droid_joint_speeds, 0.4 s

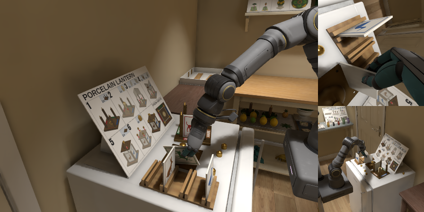R joints 7 29 44 104 -31 29 -47, 479 237 86, 42 -33 -85, 5 94 -34, 1, tips 12 31 104, 18 45 105, 3 45 105. Torso joints 541. Base. Camera 344 728 459, 39 -83 -40, -91 -41 -3

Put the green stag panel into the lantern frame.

[0.49, 0.21, 0.39, -0.16, 0.52, 0.30, -0.36, 0.99, 0.000, 0.000, 0.000, 0.000, 0.000, 0.000, 0.000, 0.000, 0.000, 0.000, 0.000, 0.000, 0.000]
